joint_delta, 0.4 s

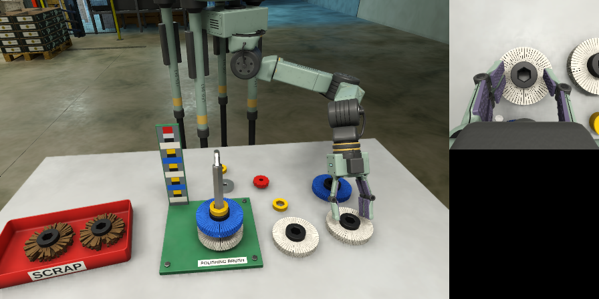R joints -44 77 83 108 118 72 148, 817 -142 50, 47 -28 -84, -50 -86 0, 64. Torso joints 615. Base. Camera 1049 -675 563, -69 47 -54, 58 82 -3

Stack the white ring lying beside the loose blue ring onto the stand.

R505498504494506497494457 B500500500
